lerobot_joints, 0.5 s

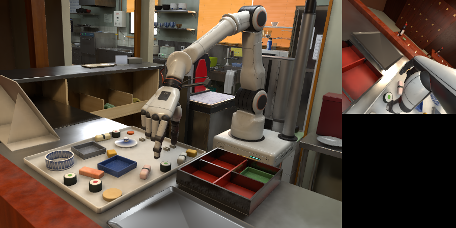R joints 12 5 115 24 36 -60, 616 -34 1037, -1 2 -100, 97 25 0, 72, tips 21 3 177, 21 130 178, 9 62 105, -14 57 94, -30 56 84. Torso joints 531. Base. Camera 1295 524 1407, -75 -60 -28, -64 77 5
{"j1.pos": 12.2, "j2.pos": 4.9, "j3.pos": 115.1, "j4.pos": 24.5, "j5.pos": 35.9, "j6.pos": -60.4, "grip.pos": 53, "thumb_x.pos": 21.5, "thumb_y.pos": 2.9, "thumb_z.pos": 176.7, "index_x.pos": 21.3, "index_y.pos": 129.9, "index_z.pos": 178.0, "middle_x.pos": 9.0, "middle_y.pos": 61.6, "middle_z.pos": 105.0, "ring_x.pos": -13.9, "ring_y.pos": 57.4, "ring_z.pos": 93.7, "little_x.pos": -30.0, "little_y.pos": 55.7, "little_z.pos": 84.3, "t1.pos": 531.3, "forward.pos": 0.0, "left.pos": 0.0, "turn_left.pos": 0.0}

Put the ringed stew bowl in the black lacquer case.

{"j1.pos": 18.5, "j2.pos": 16.2, "j3.pos": 101.2, "j4.pos": 16.6, "j5.pos": 34.7, "j6.pos": -48.0, "grip.pos": 52, "thumb_x.pos": 21.6, "thumb_y.pos": 3.0, "thumb_z.pos": 176.8, "index_x.pos": 21.4, "index_y.pos": 130.3, "index_z.pos": 178.0, "middle_x.pos": 9.0, "middle_y.pos": 61.6, "middle_z.pos": 105.1, "ring_x.pos": -14.0, "ring_y.pos": 57.4, "ring_z.pos": 93.7, "little_x.pos": -30.4, "little_y.pos": 55.7, "little_z.pos": 84.5, "t1.pos": 531.3, "forward.pos": 0.0, "left.pos": 0.0, "turn_left.pos": 0.0}
